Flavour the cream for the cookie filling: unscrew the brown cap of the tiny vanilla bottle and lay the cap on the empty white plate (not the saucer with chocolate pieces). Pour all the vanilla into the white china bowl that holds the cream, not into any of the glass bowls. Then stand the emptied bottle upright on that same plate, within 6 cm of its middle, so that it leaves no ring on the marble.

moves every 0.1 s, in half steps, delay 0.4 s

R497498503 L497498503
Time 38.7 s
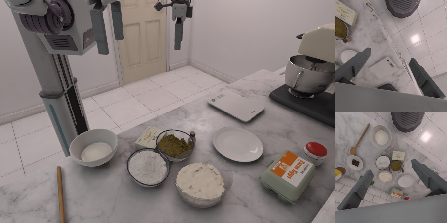C536 R464542379500600500512500599104e401466376 L510566457500600500512500599104e464473505

hold
R497498500500502497500
R496496495
R492496491502504496500
R490494485504506492500
R489494480504508489500e469514484
R488496476506510488500e463514483
R486496473507512486500e459520479
R486498473507512484500e456528474
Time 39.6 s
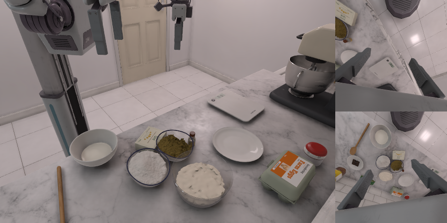C536 R463542378502600501514499599104e399467375 L510566457500600500512500599104e464473505

R486502470509512482500e453536471
R486504470510512481500e452542470
R487508472512512483500e452548467
R491514474513512481500e455556464
R497518477515512480500e457564463
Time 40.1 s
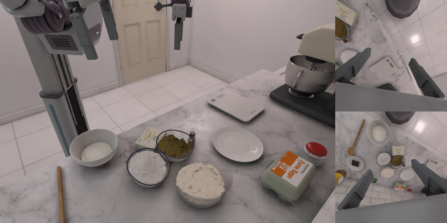C536 R461542371514599507522490597104e388473369 L510566457500600500512500599104e464473505

R503520482516510479500e462572464
R508522488518508478500e471576464
R516526495518506478500
R527526504519504479500
R536526512518502480500e505584465
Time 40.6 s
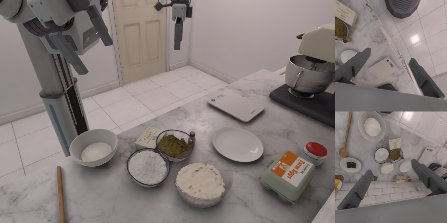C536 R459545363532593516530474592104e374487360 L510566457500600500512500599104e464473505

R543522521518498480500e516586466
R552518532516496479500e529586469
R558512540515492480500e540576473
R565512551512488483500e554568474
R565514561510484487500e566560477
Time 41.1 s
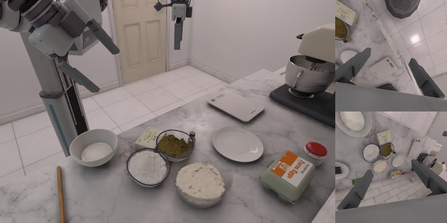C536 R465552361550581529527453584104e369508351 L510566457500600500512500599104e464473505

R566520575508478491500e584550480
R562532586502472496500
R552542595496468501500e605524492 Le501504492
R538554598491464508500e607514501
R525552591485462510500e604494508
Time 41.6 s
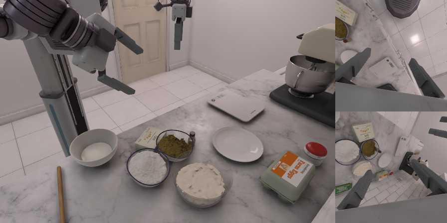C536 R481556372559568544511439579104e380528344 L510566457500600500512500599104e464473505

R515554581479460512500e604480513
R506550570475462510500e597470521
R499546555472464510500e589468523
R494540541472466510500e580458528
R495534525469470510500e572452531
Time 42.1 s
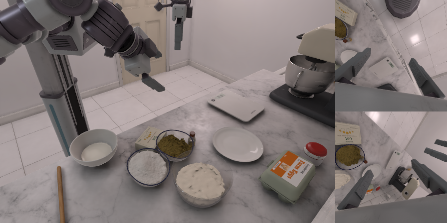C536 R494568396541572556488443581104e407533343 L510566457500600500512500599104e464473505

R493526511468474508500e562446535
R490520500467476507500e553442537
R490514490467478507500e545444536
R490508482469482507500e540448537
R492502478471484506500e533452535
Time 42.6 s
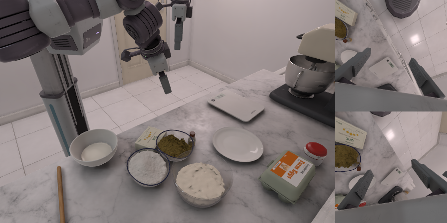C536 R495580408516587546465462586104e429523349 L510566457500600500512500599104e464473505

R494498474473486504500e527454533
R494496474475490505500e520458530
R495492475480492504500e514462527
R495490478481494502500e513470523
R495492481486496501500e510478518
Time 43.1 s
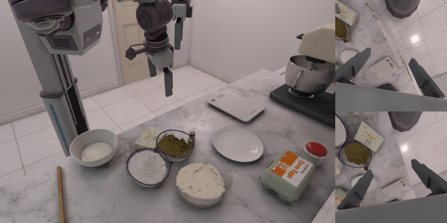C536 R493584405504598521451484585104e439509358 L510566457500600500512500599104e464472505

R494494487488496502500e509486514
R496494493e506490511
hold
hold
hold
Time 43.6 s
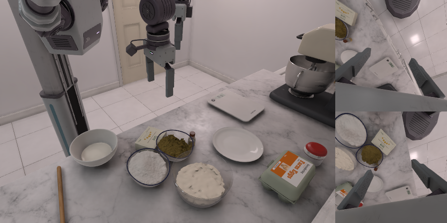C536 R493583398500600503445498583104e442499364 L510566457500600500512500599104e464472505

hold
hold
R495496507
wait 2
R497498503
hold
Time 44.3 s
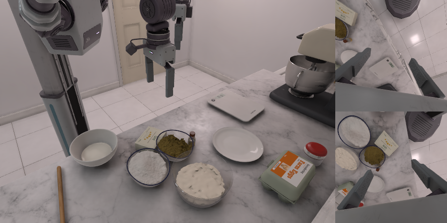C536 R492582396500600500444500583104e443498365 L510566457500600500512500599104e464473505

R498498501500500500460 L498500504499500498460
R507506499500500500460e510496510 L498504504495494497460
R517514496498500501460e518494516 L498508504491484495460
R535528489497500500460e529504520 L501516504484470493460
R551542484499500498460e541520521 L501522504476460489464
R568554478500500500460 L502530506466450487500
R577560474500500500468 L501532504460442486500e547524593
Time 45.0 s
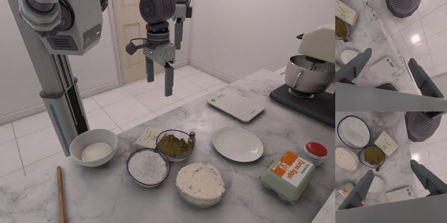C536 R493583396500600501444499583094e443497366 L510566457501600499511501599095e464472506

R577564474 L501532504456440490500e552536592
R571564476 L502530506452442492500e546540581
R556564480e552562529 L501530507451442496500
R540562486e536560519 L499528506449446501500
R521556491e527558511 L501528504446448503500
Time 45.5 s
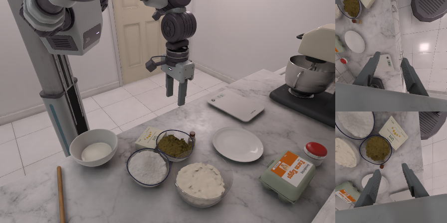C536 R508595391499600500444499583049e454503372 L511573457515596478474526593051e472474524

R507546496e515548503 L502528506443450506500e548588572
R498534501e508536501 L501528507439454508500e553620584
R498522504499500498500 L499526508439458511500e545640590
R498508504 L499524508436462513500e530656597
L499524508433466516500
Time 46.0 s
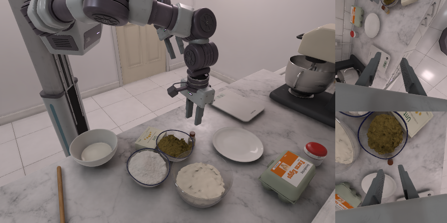C536 R521611386499600500444499583035e465516378 L512581458536579450436560548050e482486543

L498524510433470519500
R497498503 L500524513431474520500
L501520514431478520500
L501522514430482518500e440662531
L500518513434486518500
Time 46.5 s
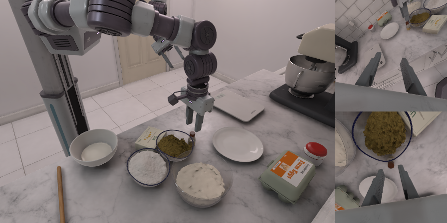C536 R522617386500600500444500583035e466521377 L512589459551550429421559485050e492523566

L499514511442490514500
L498510507455496511500
L498506504471498506500
L498502501484500503500
hold
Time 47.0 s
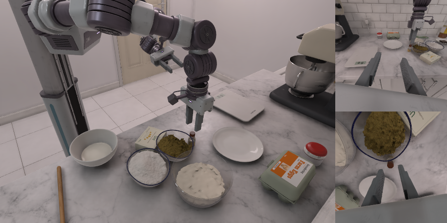C536 R522617386500600500444500583035e466521377 L512596463559516421419519444050e479569580

L497498500
hold
hold
hold
L496498501
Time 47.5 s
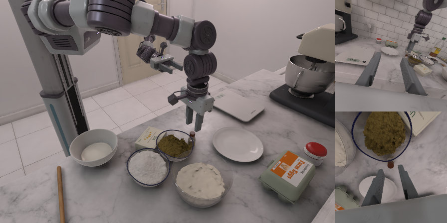C536 R522617386500600500444500583035e466521377 L512598464560500420420500440050e473579580

R497498500 L496496501
hold
R497498500
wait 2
R497506503
R497514503
R497524500
R499530498
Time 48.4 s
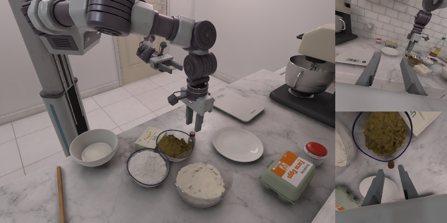C536 R522617386500600500444500583035e466521377 L511597464560500420420500440050e473579580

R498532501
R498526501
R497518503
R497510503
R498504501
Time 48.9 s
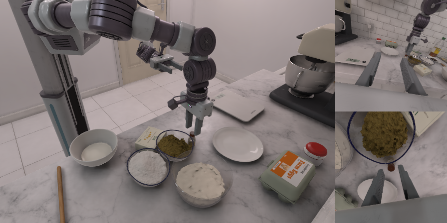C536 R522622386500600500444500583035e466524377 L511597464560500420420500440050e473579580

R497500500
hold
R496498501500502500477
hold
hold
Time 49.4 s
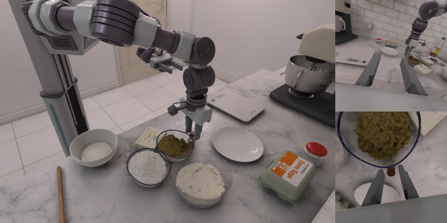C536 R522627386500600500444500583035e467528378 L511597464560500420420500440050e473579580

hold
R498498501
hold
hold
R496498501500500500493
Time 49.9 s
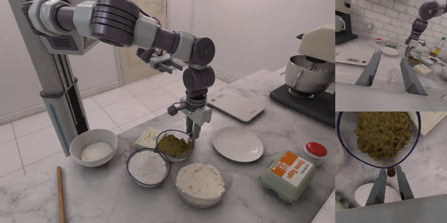C536 R522627386500600500444500583021e467528378 L511597464560500420420500440050e473579580

R496498501500500500504
hold
R498498501
hold
hold
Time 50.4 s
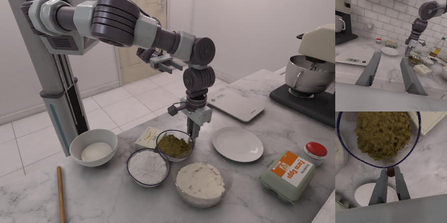C536 R522627386500600500444500583018e467528378 L511597464560500420420500440050e473579580

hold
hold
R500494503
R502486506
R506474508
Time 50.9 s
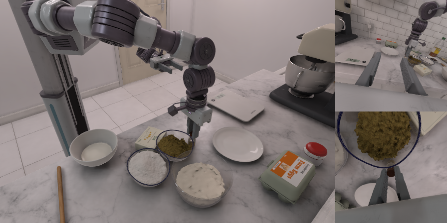C536 R522627386499600500444500583018e467528378 L511597464560500420420500440050e473579580

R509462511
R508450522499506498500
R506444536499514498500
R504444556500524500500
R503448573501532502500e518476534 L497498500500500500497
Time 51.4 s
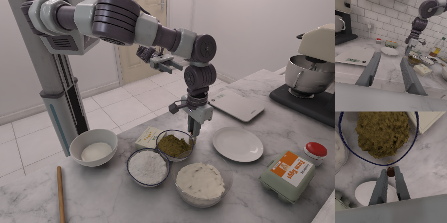C536 R523625387500600500444500583018e468526379 L511597464560500420420500440050e473579580

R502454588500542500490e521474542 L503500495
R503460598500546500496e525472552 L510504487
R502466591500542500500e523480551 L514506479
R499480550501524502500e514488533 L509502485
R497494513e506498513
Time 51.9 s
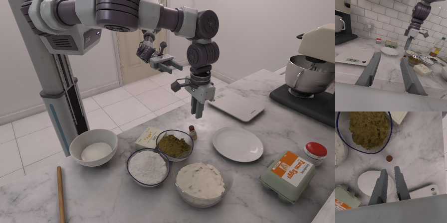C536 R525611398500600500459500591016e469519383 L511597464560500420420500440050e474579580

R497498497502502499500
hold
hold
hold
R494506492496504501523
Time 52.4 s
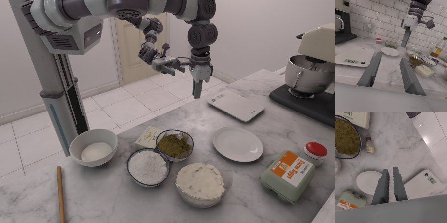C536 R526605415500600500485500599012e473514391 L514598461560500420420500440047e475579576

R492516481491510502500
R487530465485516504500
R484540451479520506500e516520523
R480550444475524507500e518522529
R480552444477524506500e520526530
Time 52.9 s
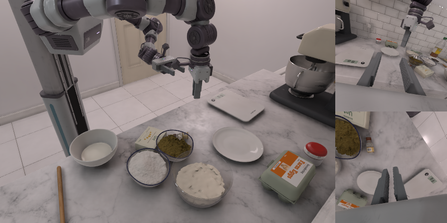C536 R526605414500600499487501599014e473514391 L514598461560500420420500440047e475579576

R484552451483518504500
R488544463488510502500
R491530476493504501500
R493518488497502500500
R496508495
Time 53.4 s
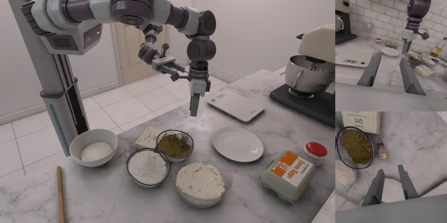C536 R522616401493598482505518598035e476519395 L514598461560500420420500440047e475579576

hold
hold
hold
R496504501
R496512498500498500500
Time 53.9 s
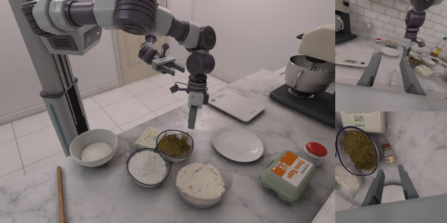C536 R521624395491597477509524597035e477525395 L514598461560500420420500440047e475579576

R495522497
R495528497500498500500
R495530494
R495528494
R495526494
R493524495
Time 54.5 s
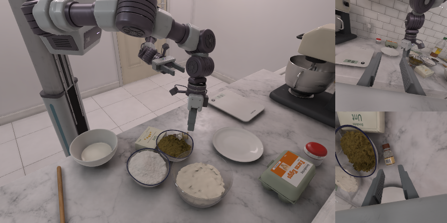C536 R520627395491597477508524597035e477527395 L514598461560500420420500440047e475579576

R495516497
R497508497
R496504498
hold
R497498500
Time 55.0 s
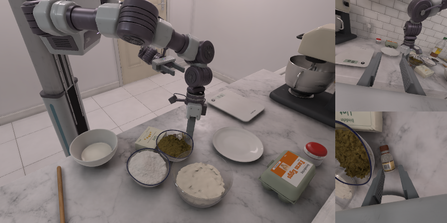C536 R520635394491597477508524597035e478532395 L514598461560500420420500440047e475579576

R498496501500500500487
hold
hold
hold
hold
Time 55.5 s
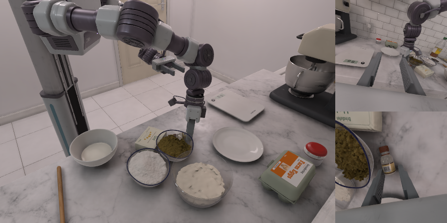C536 R520636393491597477508524597035e478533394 L514598461560500420420500440047e475579576

R497498500500500500495
hold
hold
hold
R497498505502500499500
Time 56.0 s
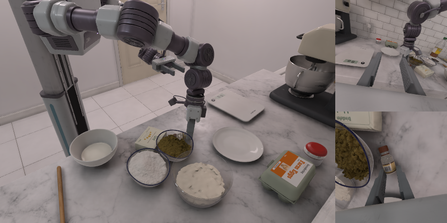C536 R520636393491597477508524597026e478533395 L514598461560500420420500440047e475579576

R497496513506498498500
R499494524514498499500
R501494533524496498500
R502498534527496498500
R500500528527496498500
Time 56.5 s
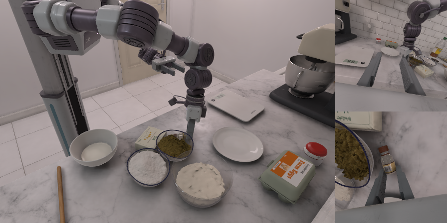C536 R520636394491597477508524597026e478533395 L514598461560500420420500440047e475579576

R498502520518498500500
R497502513510498500514
R498500507
hold
hold
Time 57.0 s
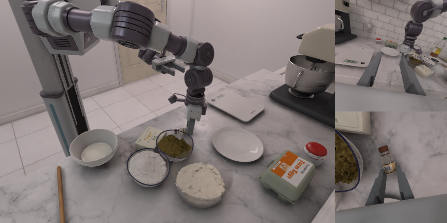C536 R521636401493600496505505600026e475533389 L514598461560500420420500440047e475579576

hold
hold
hold
hold
hold
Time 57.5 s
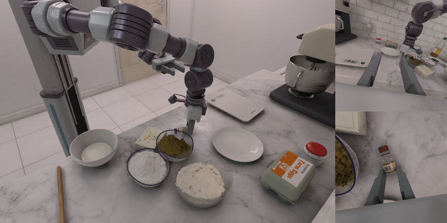C536 R521636402493600500504500600031e474534388 L514598461560500420420500440047e475579576

R496500501500500497500
R490500500499500493500
R484502500500502487500
R480502501500500482500
R477502501499500480500
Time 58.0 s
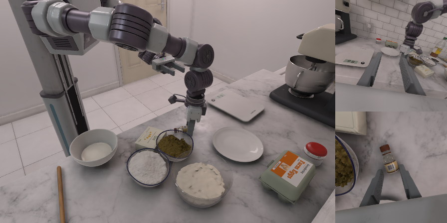C536 R521636402493600500504500600040e474534388 L514598461560500420420500440047e475579576

R478502502499500480500
R484502503500500484500
R490500503501500489500
R494498502
hold
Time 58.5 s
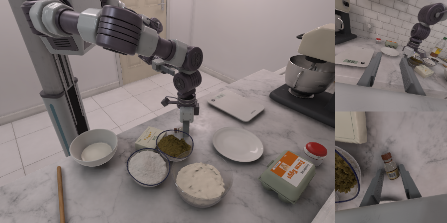C536 R517637402505600499504500600040e468533378 L514598460560500420420500440047e475579576

hold
R498498501500500500482
hold
hold
hold
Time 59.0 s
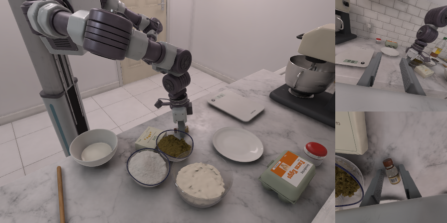C536 R515637403514599500504500600040e463534372 L514598460560500420420500440047e475579576

hold
hold
hold
hold
R497490503
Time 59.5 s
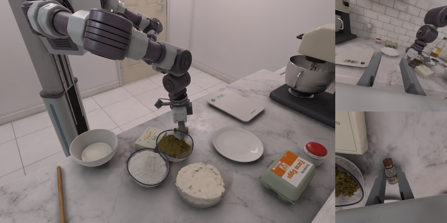C536 R515637403514599500504500600026e463534372 L514598460560500420420500440047e475579576

R498478504
R499464508497496500500
R500454513497488500500
R504452520496470501500
R507456528494450502500
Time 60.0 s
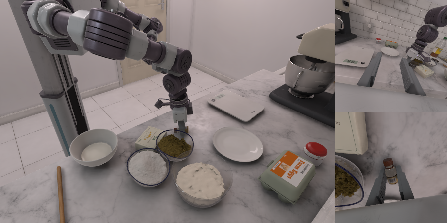C536 R515637403514599500504500600025e463533372 L514598460560500420420500440047e475579576

R511466535491426505500
R513476538488408504500
R516480541487398503500
R514480543487394503500e530468553
R514480543488394504500
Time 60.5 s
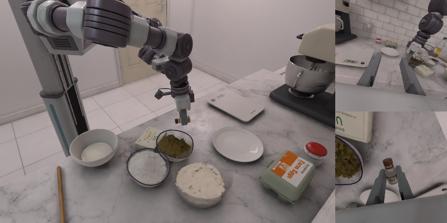C536 R516626407513599500483503598025e464527374 L514598460560500420420500440047e475579576

R516480541490394503500 L496498501498500501500
R513482541491394505500e523492544 L499500498492500512500
R514482540493394504500 L500502497482500522500
R514482540493394504500e521496545 L503504495469500541500
R516480541493392504500 L505508493456500559500
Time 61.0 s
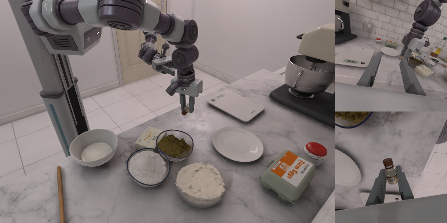C536 R520621417510600499412509546025e471519386 L514598461560500420420500440047e475579576

R513482541493392504500e518494547 L506508492446500573500
R514482543494392502500e518494550 L505508491439500581500
R516482541495392504500e516496551 L507510489436500586500
R514480540495394504500e516496554 L507510489437500585500
R514480540497392503500e515498553 L511508486443498575500
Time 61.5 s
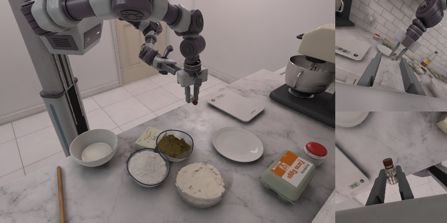C536 R525617428506600500413505452025e476515397 L515599459560500420425464444047e475581576

R513480538497392503500e513496554 L515508477453498562500
R512484534497402503500e512504550 L518504472467500542500
R510486531500414503500e511504548 L520502471482500525500
R507490525500434503500e508506538 L517500473492500512500
R505490516500456500500e507508528 L512498480
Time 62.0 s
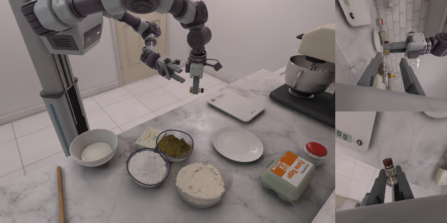C536 R530612439503600500492500400025e480513410 L518602457560500420478404483047e473585573

R499496508500478500500e504510515 L504498489
hold
R496498498
L497496500500500500500
hold
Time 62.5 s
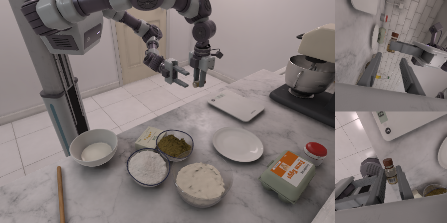C536 R533609447500600499558499418025e482513419 L523603450560500420500400500047e475587567

hold
R496500498
R495500497
hold
hold
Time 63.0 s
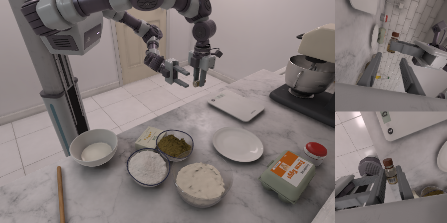C536 R533609447500600499560499420025e482513419 L523603449560500420500400500047e475587567

hold
L501500494500500500493
L506500488
L512500480
L517502473
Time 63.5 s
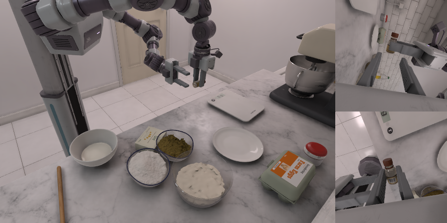C536 R533609446500600500560500420025e482513419 L523603449560500420500400500047e475587567

L519502469
L520500468
R497498500 L518498472
L514498476
L509498482
